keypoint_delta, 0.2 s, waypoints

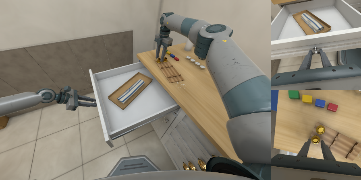R 195 428 712, 1 100 0, 53 0 -85, 45. L -282 573 380, 64 71 30, 42 1 -91, 34. Base. Head -6 49. Camera 608, 0 75 66, 100 0 0

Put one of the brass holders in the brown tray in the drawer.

R499513499500500501500500501 L501499499495502508504502489 B500500500
